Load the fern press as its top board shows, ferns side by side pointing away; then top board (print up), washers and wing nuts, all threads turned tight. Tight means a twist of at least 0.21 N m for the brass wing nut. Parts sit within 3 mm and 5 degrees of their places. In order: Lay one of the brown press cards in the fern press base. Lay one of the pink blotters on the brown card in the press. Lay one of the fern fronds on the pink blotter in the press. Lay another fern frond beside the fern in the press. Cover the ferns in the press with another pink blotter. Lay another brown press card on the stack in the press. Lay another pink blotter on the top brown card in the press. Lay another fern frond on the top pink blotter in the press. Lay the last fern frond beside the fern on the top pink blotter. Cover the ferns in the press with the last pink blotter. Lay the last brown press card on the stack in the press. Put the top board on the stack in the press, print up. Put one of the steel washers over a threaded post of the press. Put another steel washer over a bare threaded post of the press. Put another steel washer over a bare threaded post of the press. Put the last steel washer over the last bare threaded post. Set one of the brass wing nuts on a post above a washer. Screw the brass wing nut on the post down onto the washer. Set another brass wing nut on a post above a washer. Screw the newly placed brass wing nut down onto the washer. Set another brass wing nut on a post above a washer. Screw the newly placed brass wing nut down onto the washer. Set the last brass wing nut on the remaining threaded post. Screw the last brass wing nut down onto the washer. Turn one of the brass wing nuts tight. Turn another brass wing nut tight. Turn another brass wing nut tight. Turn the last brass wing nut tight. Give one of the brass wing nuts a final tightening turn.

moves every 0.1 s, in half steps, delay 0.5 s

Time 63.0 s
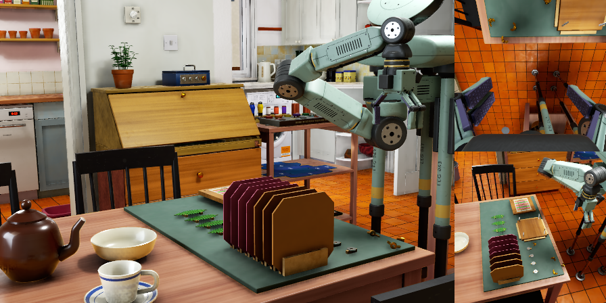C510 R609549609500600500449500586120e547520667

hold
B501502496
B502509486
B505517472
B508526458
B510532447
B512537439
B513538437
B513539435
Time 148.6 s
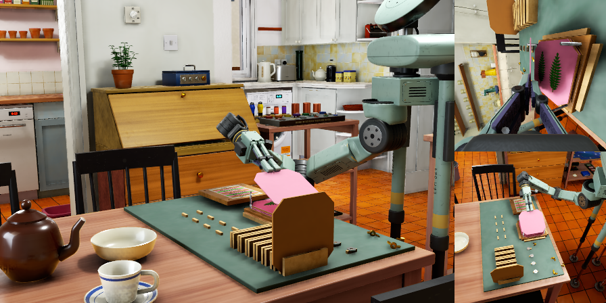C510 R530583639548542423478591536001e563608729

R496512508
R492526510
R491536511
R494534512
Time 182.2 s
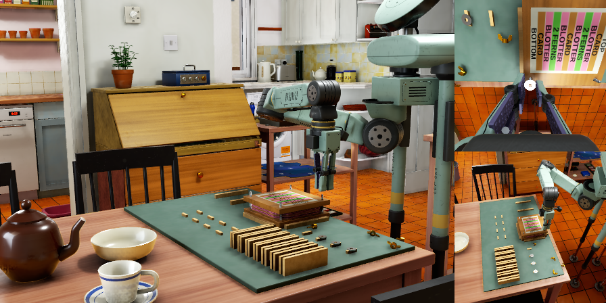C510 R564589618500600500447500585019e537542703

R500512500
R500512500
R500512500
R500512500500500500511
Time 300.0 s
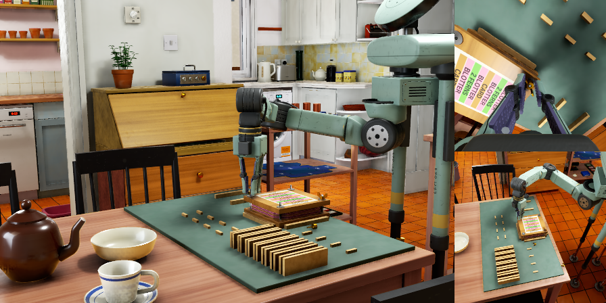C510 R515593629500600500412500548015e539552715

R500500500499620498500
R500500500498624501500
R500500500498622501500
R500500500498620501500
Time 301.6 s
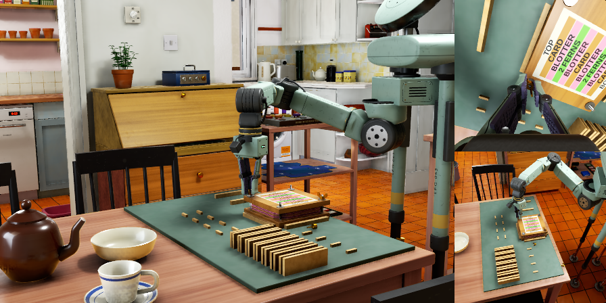C510 R516593629500600500574500433011e545533715

R498500501500622500500e497508500
R498500501500620500500e499502498
R498500501500622500500
R498500501500624500500
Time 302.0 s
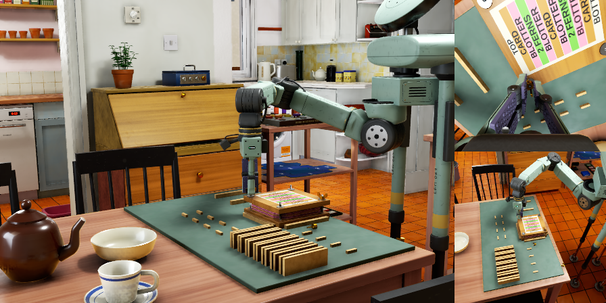C510 R515593629500600500498500400011e545533715

R500500500500624500500
R500500500500596500500e511470495
R500500500500552500500
hold
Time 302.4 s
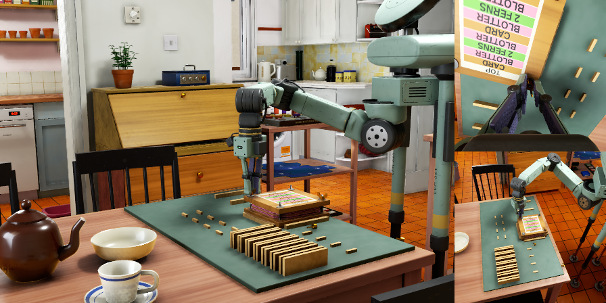C510 R515594629500600500424500435011e544534715

hold
hold
R500500500500500500512
hold
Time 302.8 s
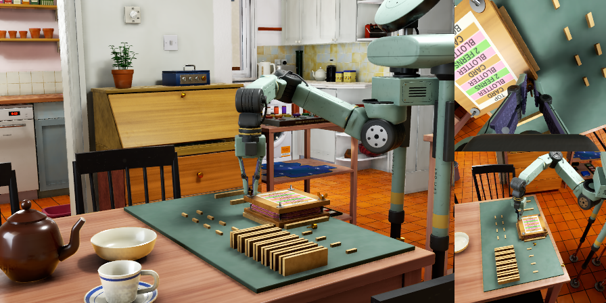C510 R515594629500600500400500504011e547527714

hold
hold
R500500500500474500515
R500500500500428500500
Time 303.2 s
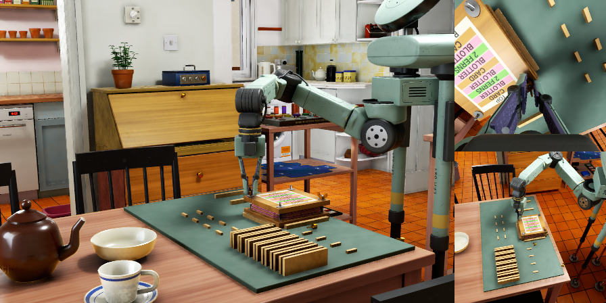C510 R515594629500600500400500506011e547526714

R500500500500392500500
R500500500500380500500
R500500500500380500500e485542503
R500500500501380502500
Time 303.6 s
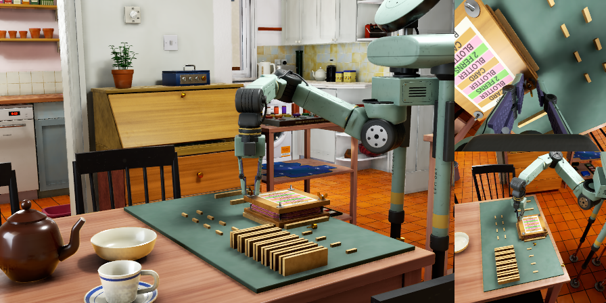C510 R515594629500600500400500506024e547526714

R500500497501380502500
R502500499500380500500
R500502500502382499500
R500502500502378499500
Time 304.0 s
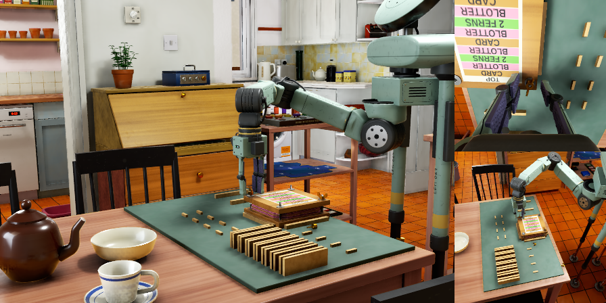C510 R515593629500600500422500437038e545532715

R502500499500380500500
R501500502500380500500e492532499
R501500502500380500500
R500500500500378500500e499502498
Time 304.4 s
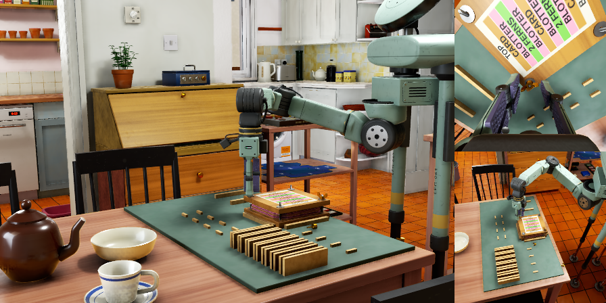C510 R515593629500600500496500400038e543539715

R500500500500380500500
R500500503501376502500
R498500501500378500500e501500502
R500500500500380500500e504486502
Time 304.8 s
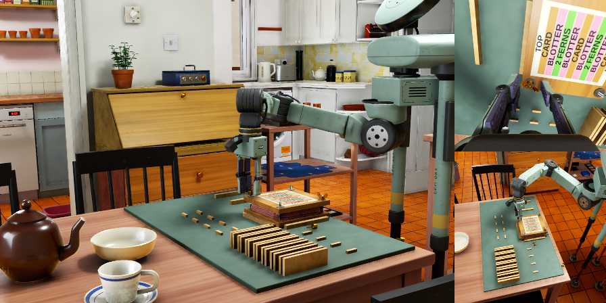C510 R516594629500600500572500431038e541545715

R500498500500380500500
R500500500500378500500
R498502501500378500500e502494499
R498500501500380500500
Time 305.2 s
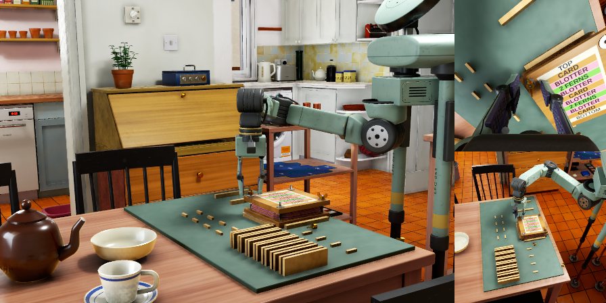C510 R515594630500600500600500509038e540548715

R501498502501380502500
R500500500500378500500e498508501
R500502500500378500500e503488500
R498500501500382500500
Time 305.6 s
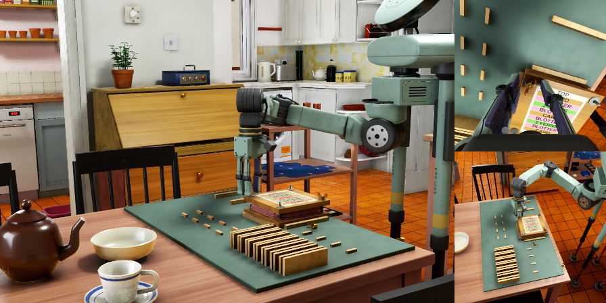C510 R515594629500600500559500581038e540548715

R499500498501382502500
R499500498501380502500
R500500500500404500500
R500500500500448500500
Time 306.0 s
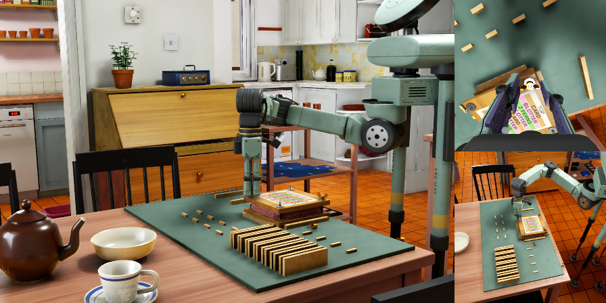C510 R515594630500600499478501597038e541548715

hold
hold
hold
R500500500500500500483
